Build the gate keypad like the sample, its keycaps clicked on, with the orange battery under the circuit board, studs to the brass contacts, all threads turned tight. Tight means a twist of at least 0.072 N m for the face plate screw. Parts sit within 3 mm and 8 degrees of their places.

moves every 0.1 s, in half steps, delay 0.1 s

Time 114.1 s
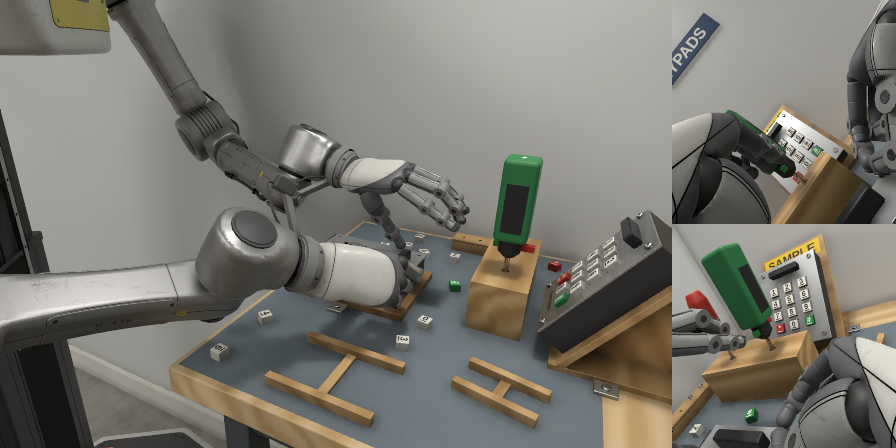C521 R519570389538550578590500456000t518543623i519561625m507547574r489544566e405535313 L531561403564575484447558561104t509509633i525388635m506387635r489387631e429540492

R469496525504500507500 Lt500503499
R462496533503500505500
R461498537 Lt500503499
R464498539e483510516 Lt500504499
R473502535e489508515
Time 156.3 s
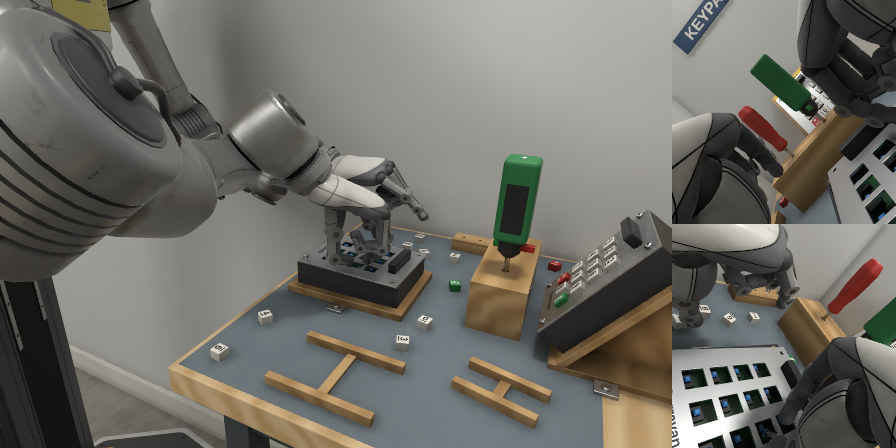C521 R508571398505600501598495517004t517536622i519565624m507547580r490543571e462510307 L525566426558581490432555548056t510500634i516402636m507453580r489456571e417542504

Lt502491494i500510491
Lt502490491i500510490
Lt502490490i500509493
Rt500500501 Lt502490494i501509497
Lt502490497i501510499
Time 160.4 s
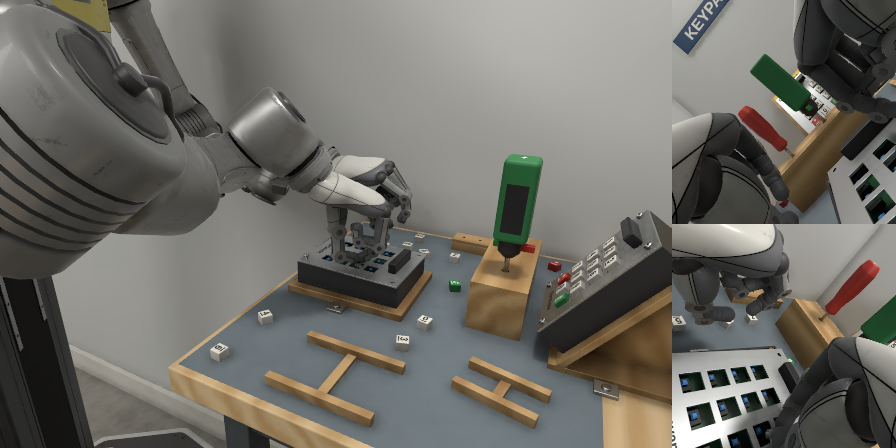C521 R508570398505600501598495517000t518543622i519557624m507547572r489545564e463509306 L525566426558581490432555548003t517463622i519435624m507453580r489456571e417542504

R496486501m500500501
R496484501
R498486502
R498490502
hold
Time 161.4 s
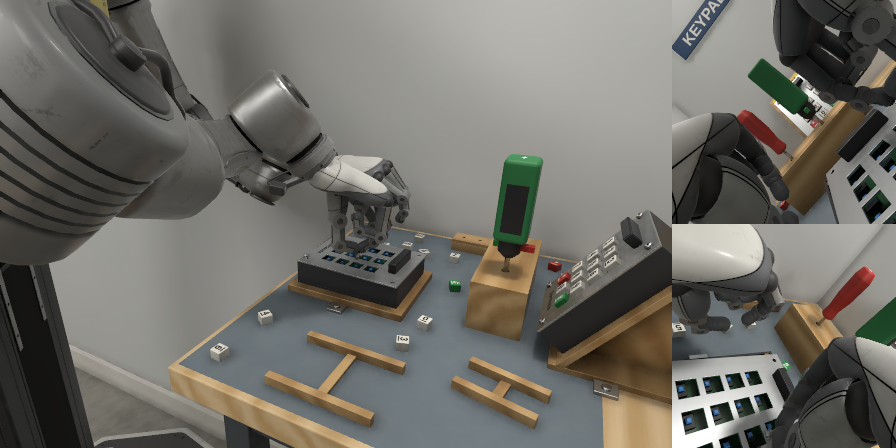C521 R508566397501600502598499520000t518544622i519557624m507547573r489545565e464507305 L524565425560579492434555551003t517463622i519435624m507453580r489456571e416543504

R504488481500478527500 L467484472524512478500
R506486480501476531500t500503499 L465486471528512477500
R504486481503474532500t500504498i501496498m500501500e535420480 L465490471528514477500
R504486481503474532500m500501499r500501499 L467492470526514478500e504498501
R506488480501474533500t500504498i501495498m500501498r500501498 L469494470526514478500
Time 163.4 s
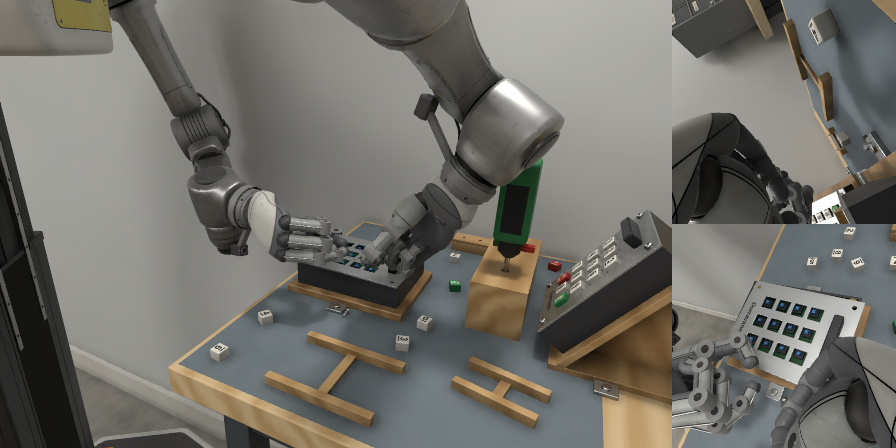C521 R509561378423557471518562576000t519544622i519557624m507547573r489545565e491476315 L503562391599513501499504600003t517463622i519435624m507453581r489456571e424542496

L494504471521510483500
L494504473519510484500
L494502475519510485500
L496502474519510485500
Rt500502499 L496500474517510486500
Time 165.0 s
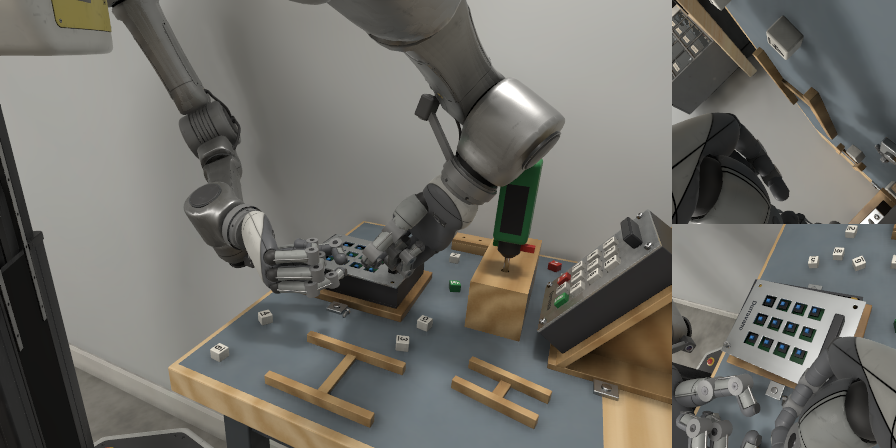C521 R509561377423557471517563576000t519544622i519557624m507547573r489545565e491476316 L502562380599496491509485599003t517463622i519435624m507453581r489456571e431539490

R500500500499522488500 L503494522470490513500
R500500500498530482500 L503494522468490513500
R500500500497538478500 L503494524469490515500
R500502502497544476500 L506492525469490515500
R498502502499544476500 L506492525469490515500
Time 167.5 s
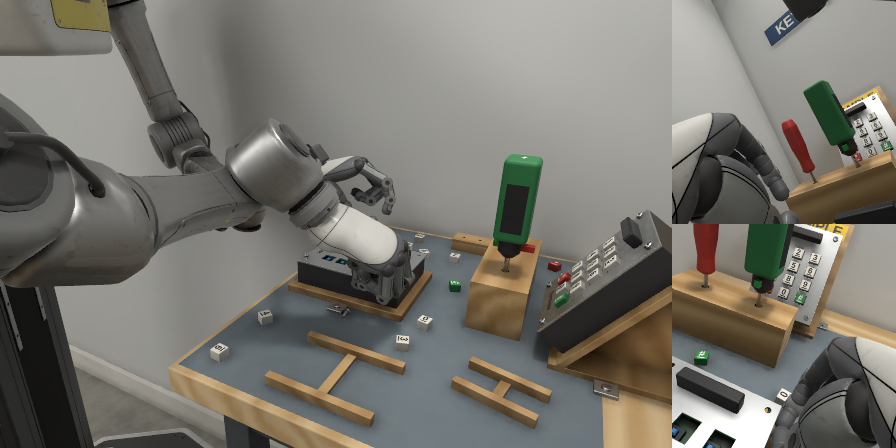C521 R515575385516594530589500454000t519544622i519557624m507547573r489545565e449515302 L518560417567570474427568493003t517463622i519435624m507453581r489456571e410546496

R499498506 L520504535458484522500e490504490
R501498506 L520508535460486521500e492504492
R501498506 L531516546470490515500e503500505
R501498506t501503499i501497498 L544526562481492508500e514494517
Rt501502500i501498499 L554540568e523490521
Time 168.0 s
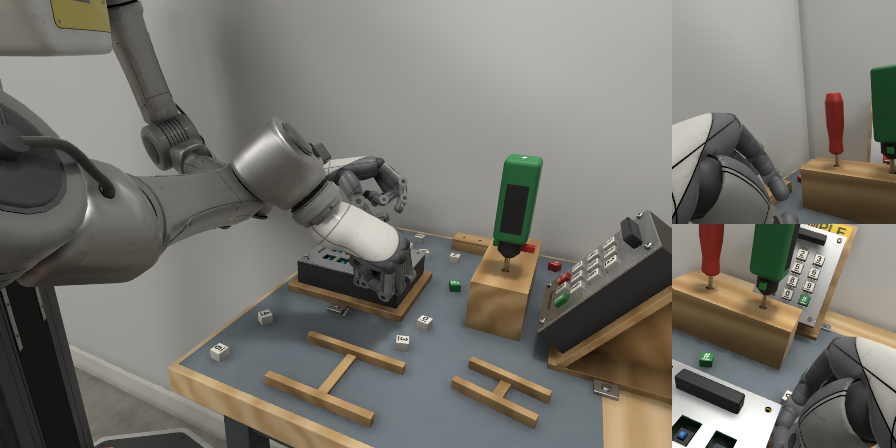C521 R515575386516594530589500454000t519544622i519557624m507547573r489545565e450516303 L524562425559569457419547465003t517463622i519435624m507453581r489456571e409546496

R499498506 L554550566498498500500e526490517
Rt500503499i500497499 L545548554e525492509
L533538540
R498498502t500504499i500496499m500500499r500500499 L517520521
R496498499i501496498 L504506509
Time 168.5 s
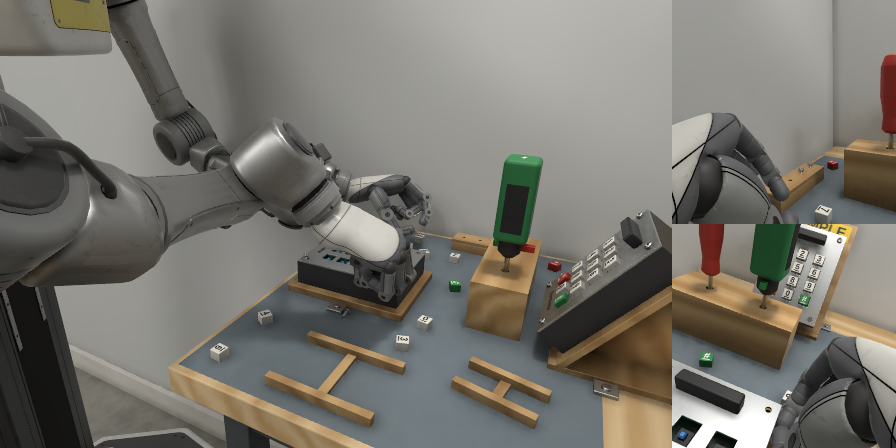C521 R515575386516594530588500453000t519544622i520557623m507547573r489545565e450516303 L537574440558568456419545462003t517463622i519435624m507453581r489456571e415544499

Rt500505499i501495498m500501498r500501498
R498498498i501496498
Rt500503499i500497499
Rm500500501r500500501
Rm500499502r500499501
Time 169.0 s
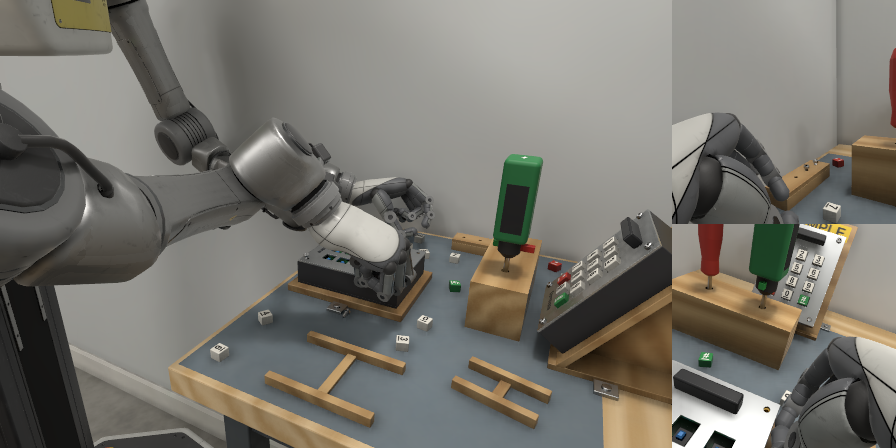C521 R515575386516594530589500454000t519544622i519557624m507548571r489546563e450516302 L538575441558568456419545462003t517463622i519435624m507453581r489456571e415544499

Ri501496498
Rt500504499i501495498 L498496500
Rt500504498m500500499
Rt501505498i501494497r500501499 L498496500
Rt500503499i500496498m500501498
Rt500503499m500501500
Ri501497498m500500501r500499501
R500492502500492498500
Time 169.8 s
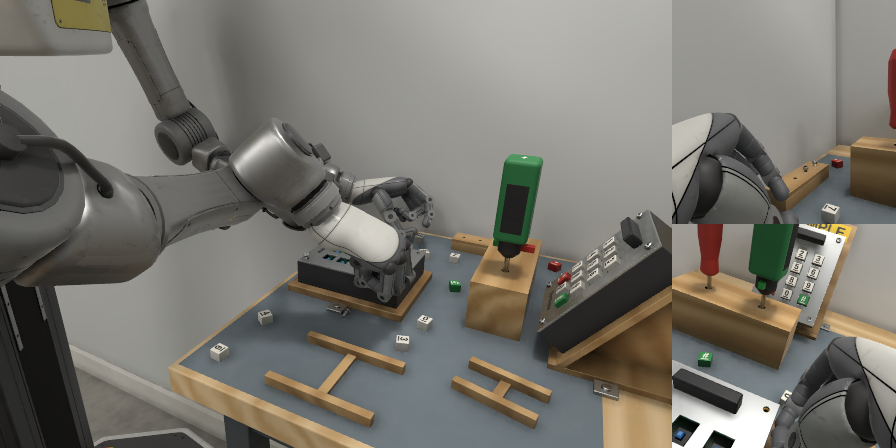C521 R515575386516594530589500454000t519544623i519556624m507548571r489546563e450516302 L538575440558568456419545462003t517463622i519435624m507453581r489456571e415544499

R509480502498478498500m500500502
R517472504496462499500t500502499r500500501e533446472
R524466507493446497500i500497499e544426466
R529468510491436498500e544420468
R530474514491430498500i500498499e546420477
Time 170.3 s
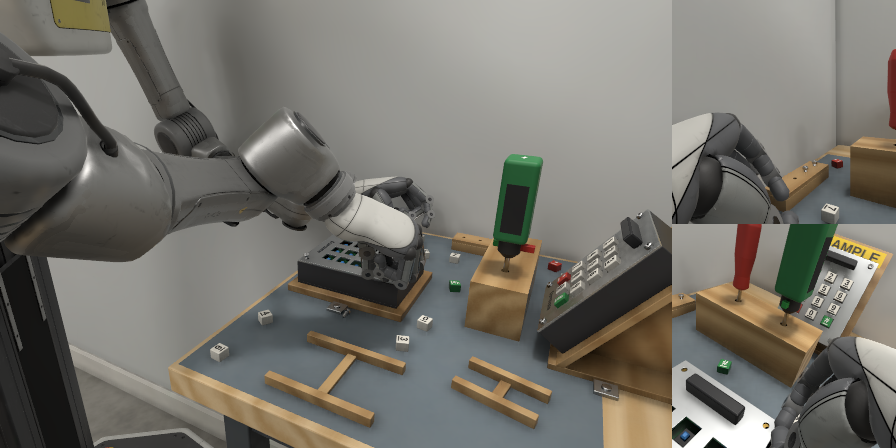C521 R519571386509595530598498478000t519544622i520557624m507548573r489545565e455506297 L538575440558568456419545462003t517463622i519435624m507453581r489456571e415544499

R528484516491428498500e551424489
R527492519491428498500e560426501 L496498501
R526500525493428497500e569428517
R526508527493428497500
R525514531491430498500
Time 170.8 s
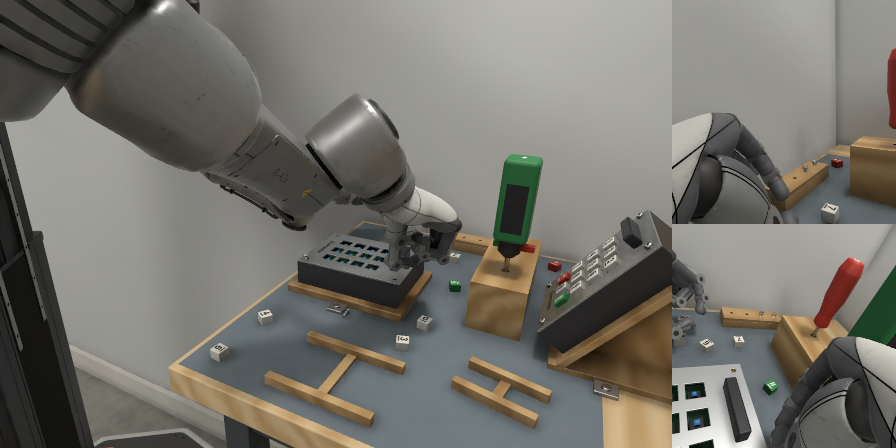C521 R526568391493597522590496543000t519544622i520557624m507548573r489545565e470486296 L538575440558568456419545462003t517463622i519435624m507453581r489456571e415544499

R522518534491432498500
R519518531493440497500
R516514525494452499500
R508510519496468499500
R496506511498486498500
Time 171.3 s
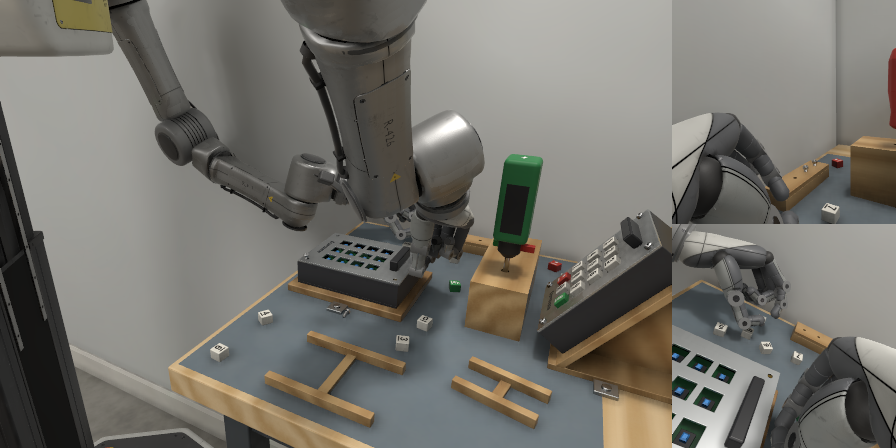C521 R532574398486599509550499587000t519544622i520557624m507548573r489545565e494466316 L538575440558568456419545462003t517463622i519435624m507453581r489456571e415544499

R489504505
R488502503
R493500504
R495498505
R495498505t501503499i501496498
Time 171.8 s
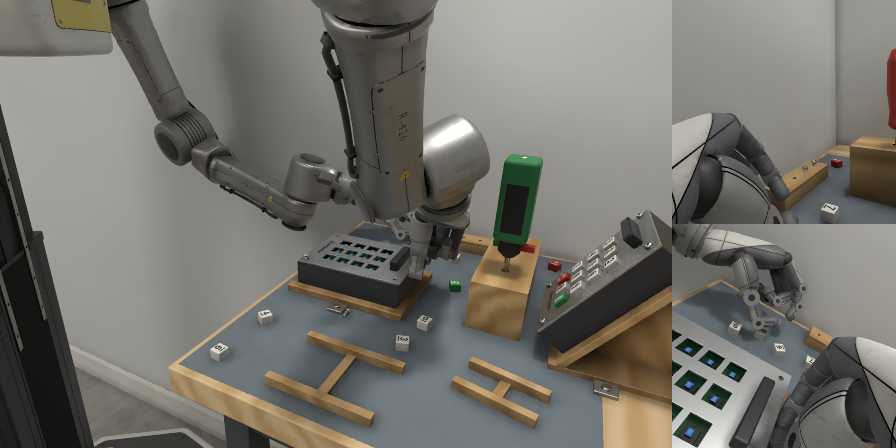C521 R531575399486599508547500588000t519544622i520557624m507548573r489545565e494467317 L538575440558568456419545462003t517463622i519435624m507453581r489456571e415544499

Ri501497498
R495498503
hold
R496496501i500496499
R500494500t501504498i500496498
R502492500t501505499i501495498m500500499r500500499
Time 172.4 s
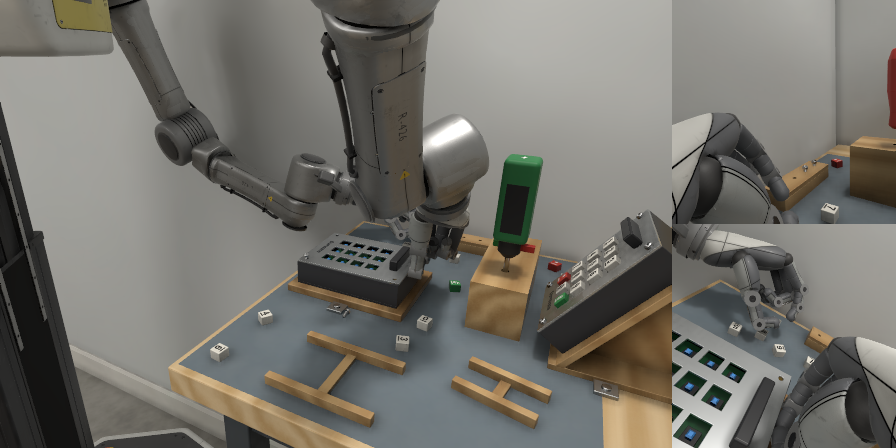C521 R530575399486599508547500588000t519544622i520557624m507548573r489545565e494467317 L538575440558568456419545462003t517463622i519435624m507453581r489456571e415544499

R502494500t501504499i501496498
hold
Ri500495498
Rt500505498
R499492504498506500500i501494497m500500499r500501499
R502482510494518501500m500500498r500501498
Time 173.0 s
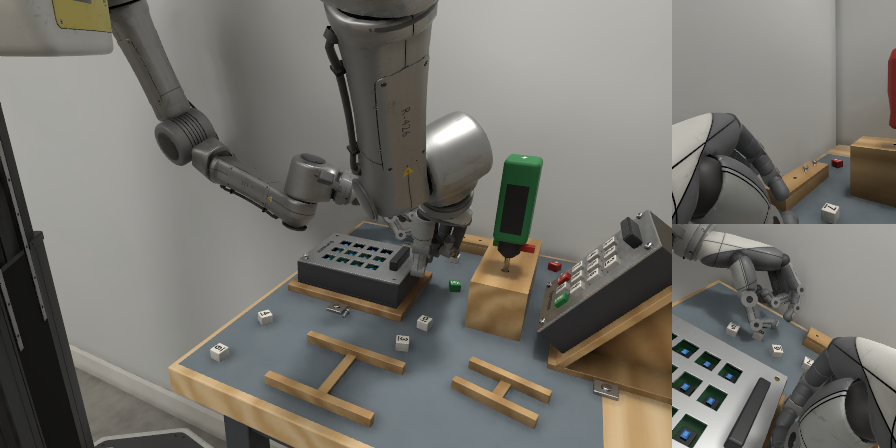C521 R531574399486599508547500588000t519544622i519556624m507548572r489545564e494466317 L538575440558568456419545462003t517463622i519435624m507453581r489456571e415544499

R504472518490534502500t501503499i501496498
R505466523488548503500i501497498m499500500r500499500e490520490
R508466525486556501500t500502499m500500501r500499502e497522503
R508470527484560502500m500500502e506522519
R506478529484562502500e516522537
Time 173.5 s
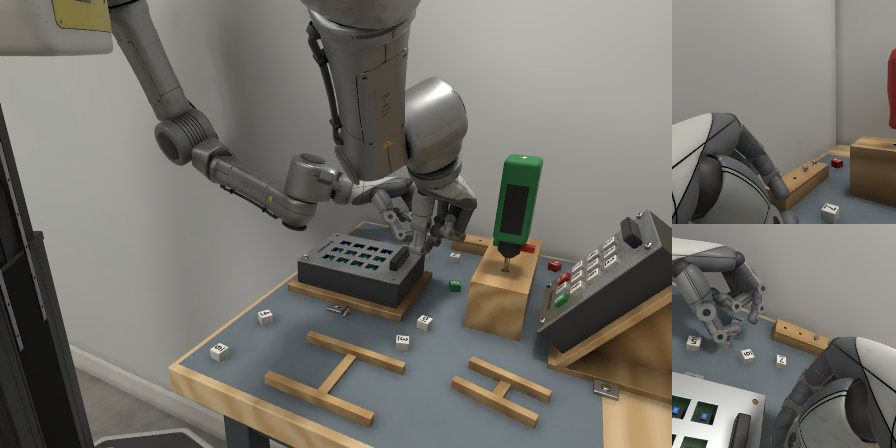C521 R533568403486599504574508567000t519544622i520557624m507548571r489545563e492469315 L538575440558568456419545462003t517463622i519435624m507453581r489456571e415544499

R505486532484562502500i500498499r500500501
R503494532482564502500m500500501
R499502531482564502500
R498508529482562502500e527528584
R496516530482562502500e524530591
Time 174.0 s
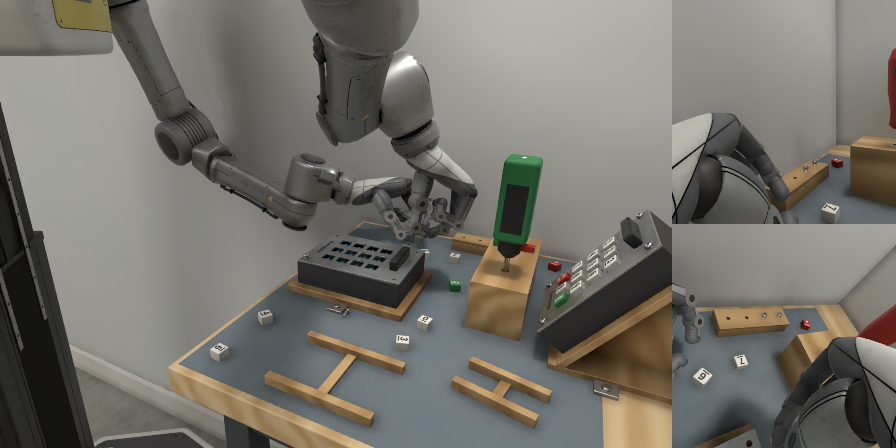C521 R535565410483599499598517513000t519544622i520557624m507548573r489545565e497476327 L538575440558568456419545462003t517463622i519435624m507453581r489456571e415544499

R494522530482560502500e517536595
R492528528482558502500e511538594
R493526524484552502500e505538585
R492522518488542501500e499534568
R492520508492526500500
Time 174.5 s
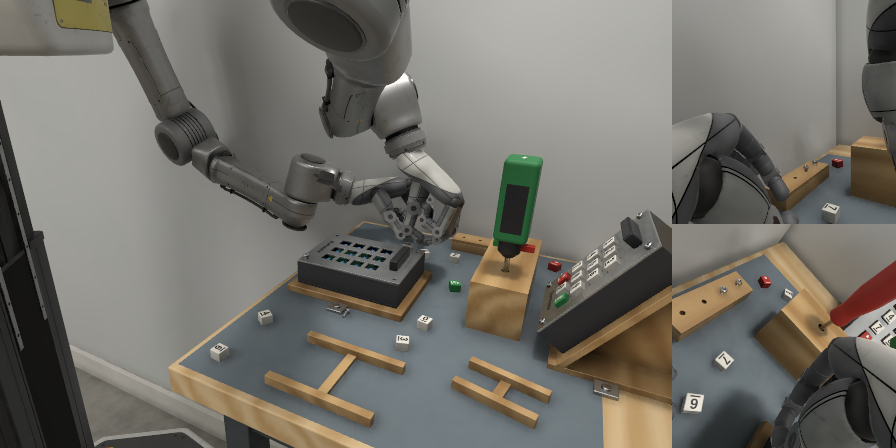C521 R534571417479598495589517458000t519544622i520557624m507548573r489545565e501485349 L538575441558568456419545462003t517463622i519435624m507453581r489456571e415544499

R493516497496510499500
R492512492t500502499
R492504492
R494500493500500500500
R497498495
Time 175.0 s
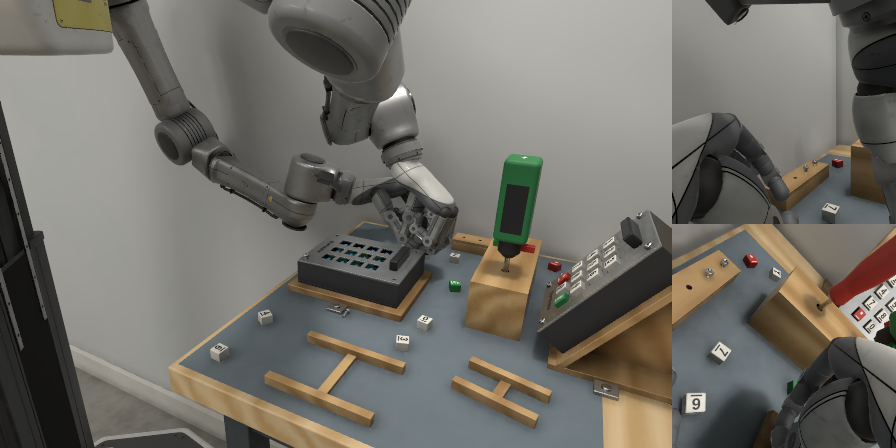C521 R532575417478597494583516447000t519544622i520557624m507548573r489545565e500489353 L538575441558568456419545462003t517463622i519435624m507453581r489456571e415544499

R497498497
R497498497
R497498497
hold
R498496502
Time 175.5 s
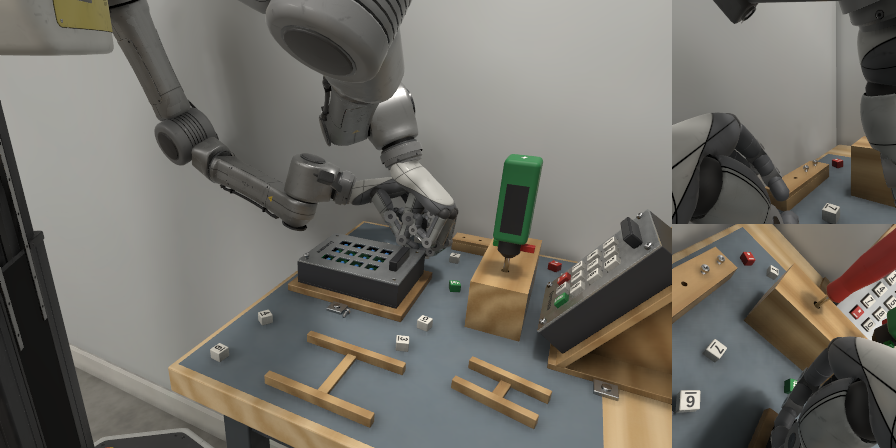C521 R532575416478597494583516447000t519544622i520557624m507548573r489545565e499489352 L538575441558568456419545462003t517463622i519435624m507453581r489456571e415544499

R502492508
R502492508
hold
R498498500
hold
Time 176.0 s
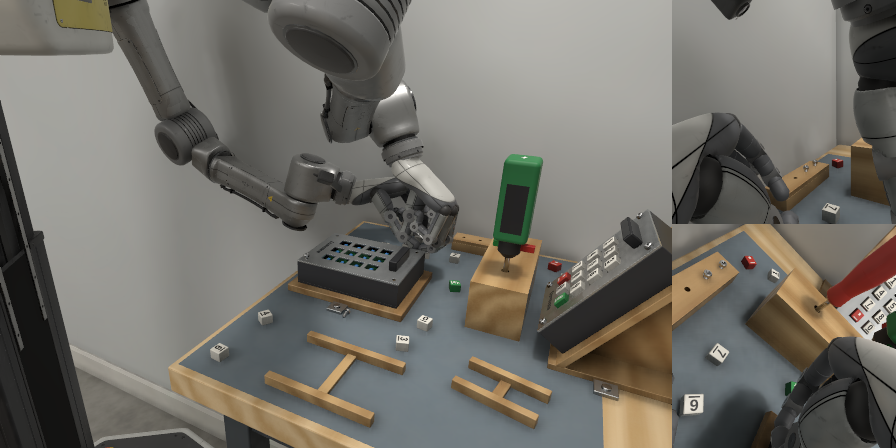C521 R533574417478597494583516447000t519544622i520557624m507548573r489545565e500488353 L538575441558568456419545462003t517463622i519435624m507453581r489456571e415544499

hold
hold
Rt500501499
R498498498
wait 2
R498498498t500502499
hold
R496496501
R493484504t500499500i500501499m500500502r500500502
R488468511499494496500t499495501i499507500m500499504r500499504
R485458534500480490500t499492500i499510500m500499505r500499506
R490458557502466483500e513476524
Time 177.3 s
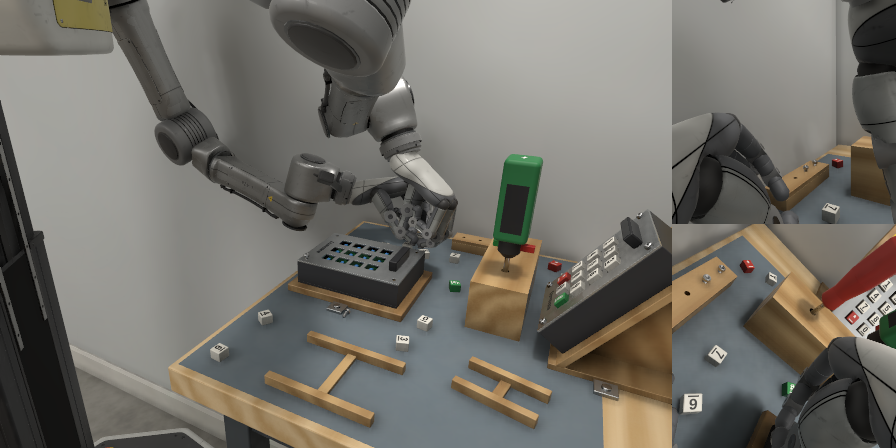C521 R532571418479598493584515448000t518542622i520558623m507547575r489544567e500487353 L538575441558568456419545462003t517463622i519435624m507453581r489456571e415544499

R523466565505456476500t499496500i499505500m499500502e513474524
R560478556507448474500i500501500m499500502e509478512
R585490543511446475500e505482497
R597498532513450477500i500499500e502490489
R603504522511466483500t500501500e501500504
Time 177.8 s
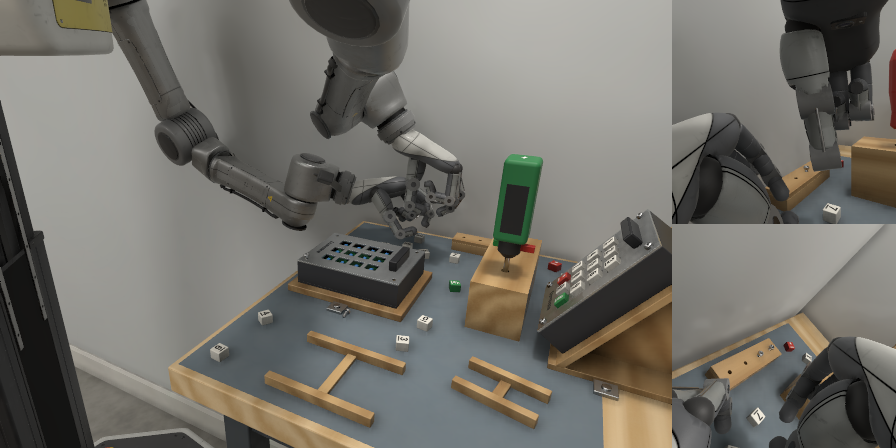C521 R543564433502600494599497487005t517535622i519567624m506547580r489544571e503481357 L538575441558568456419545462003t517463622i519435624m507453581r489456571e415544499

R608508515508482490500e498508521
R608516505e498512535
R599520494e495516542
R577518487e493518534
R551514482
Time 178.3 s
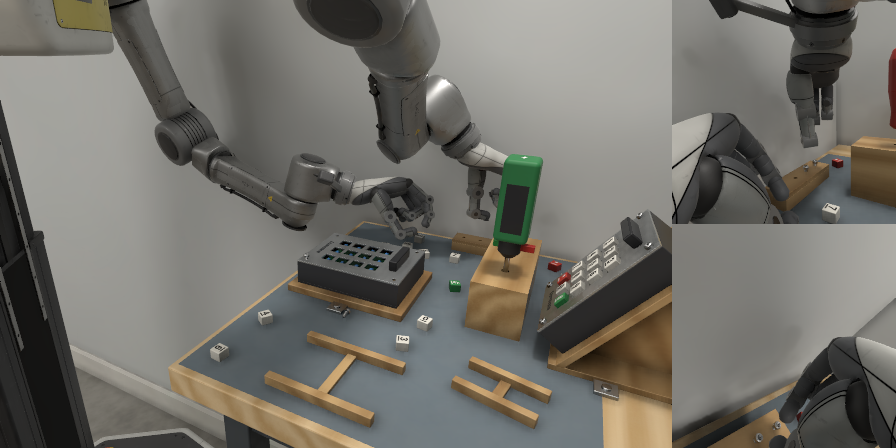C521 R571568436509600500599491504004t517536622i519566624m506546580r489544571e503482363 L538575441558568456419545462003t517463622i519435624m507453581r489456571e415544499

R526508486
hold
hold
hold
R498514498
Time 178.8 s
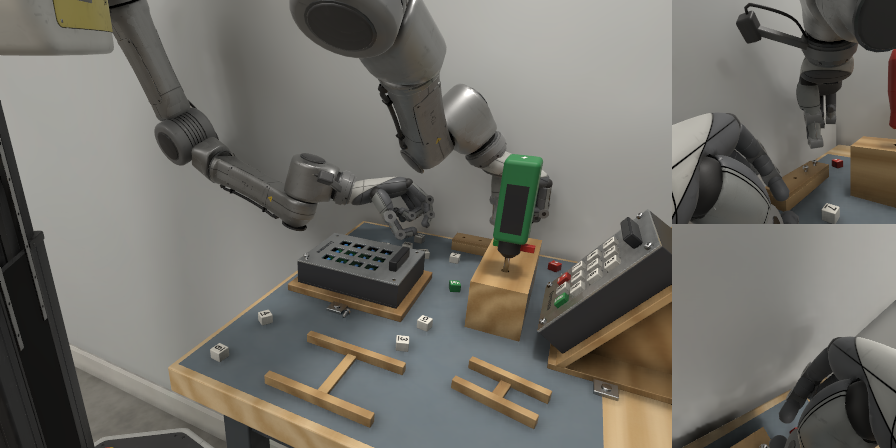C521 R579570434510599500599490504004t517536622i519566624m506546580r489544571e502484366 L538575440558568456419545462003t517463622i519435624m507453581r489456571e415544499

R498530498
R498534498
R498528498
R498518498
hold
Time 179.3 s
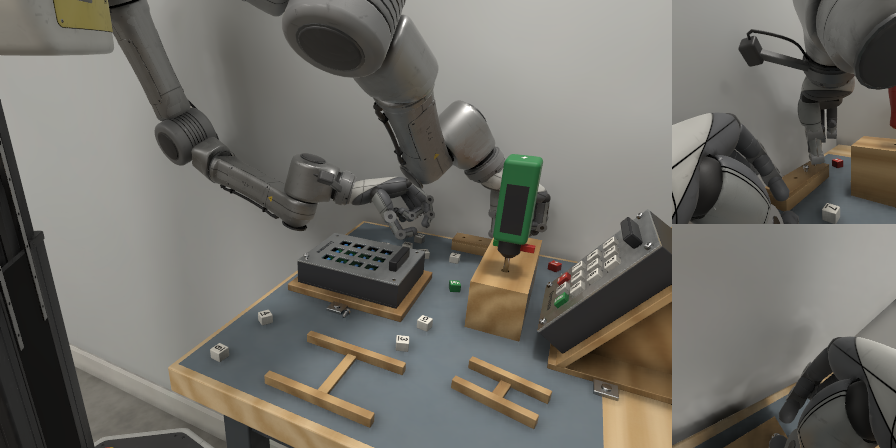C521 R579577434510599500599490504004t517536622i519566624m506546580r489544571e500489368 L538575441558568456419545462003t517463622i519435624m507453581r489456571e415544499

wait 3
Rt500501500
Rt501504500i500497500
hold
Rt501504500i500496500
Rt501504500i500496500
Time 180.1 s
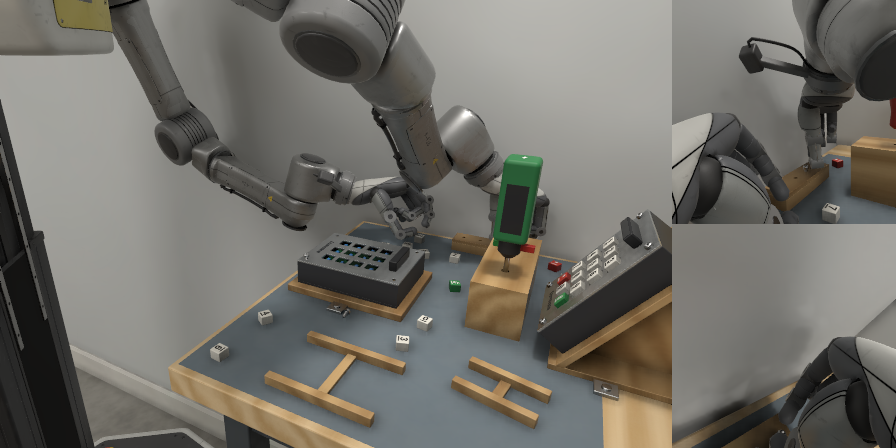C521 R579578434510599500599490504000t518539622i519565624m506546580r489544571e500490369 L538575441558568456419545462003t517463622i519435624m507453581r489456571e415544499

Rt500504500i500496500
Rt501504500i501496500
Rt501504500i501496500
Rt500502499i500498498m500501500r500500499
Ri500497498m500500497r500500497
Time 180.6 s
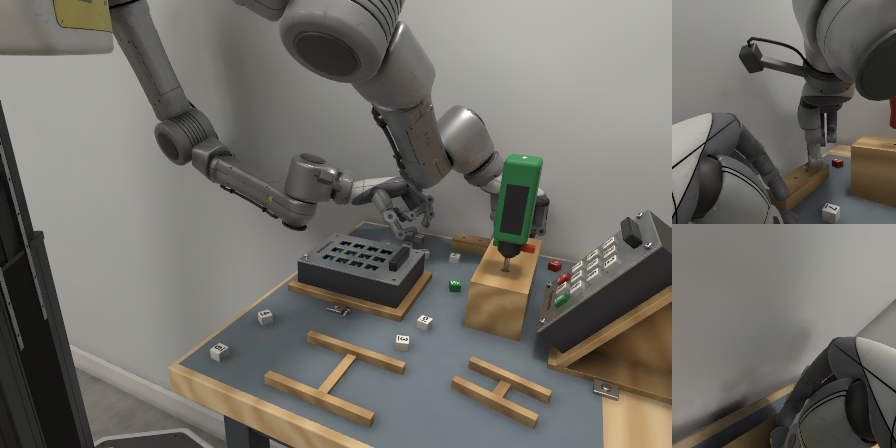C521 R579578434510599500599490504000t518543623i520561625m506546580r489544571e500490369 L538575441558568456419545462003t517463622i519435624m507453581r489456571e415544499

hold
R496492501t501504499i501496499m500500496r500500497
R496484501r500500497
R490480502
R479478505i500495498m500500498r500501498e506484490
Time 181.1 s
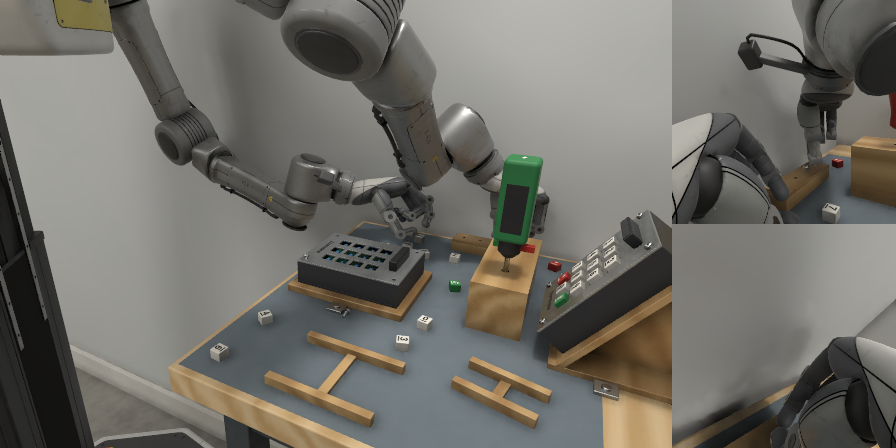C521 R579577434510599500599490504000t518543623i520561625m507547576r489544567e500489368 L538575441558568456419545462003t517463622i519435624m507453581r489456571e415544499

R457472510e511476483
R439466510
R421462505
R409462498
R405468486e502484454
